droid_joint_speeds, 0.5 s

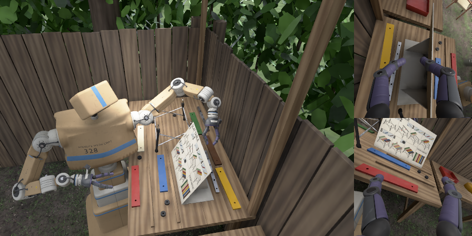R joints 20 36 -34 143 -45 -18 126, 273 3 157, 23 95 -22, 91 -13 39, 126, tips 0 -74 146, 0 74 147. L joints 36 122 -35 87 -49 54 -172, 327 591 271, 57 -34 -75, -11 -93 34, 31, tips 0 24 146, 0 -24 146. Torso joints 372. Base. Camera 1109 27 1151, -73 32 -60, 40 92 1

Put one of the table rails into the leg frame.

[0.01, 0.00, 0.00, 0.00, 0.00, 0.00, 0.01, 0.00, 0.000, 0.000, 0.000, 0.000, 0.000, 0.000, -0.42, -0.06, -0.63, -0.01, 1.18, -0.13, 0.00, 0.76, 0.000, 0.000, 0.000, 0.000, 0.000, 0.000, -0.001, 0.000, 0.000, 0.000]
